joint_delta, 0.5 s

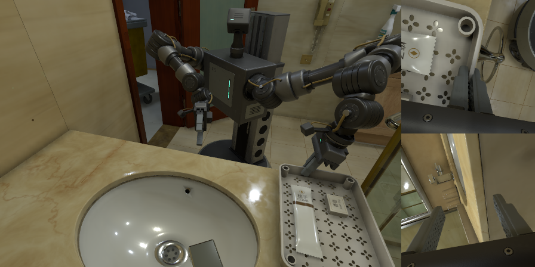R joints 117 -18 -108 110 -21 -55 -125, 410 291 27, 51 83 -24, -13 -20 -97, 66. L joints 41 134 -43 117 -64 42 -126, 218 593 27, 21 -21 -96, -71 -71 0, 3. Torso joints 368. Camera 705 837 467, -40 -72 -57, -88 48 0

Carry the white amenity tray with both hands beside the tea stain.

R469507526497478495473500 L493472578579515471640497
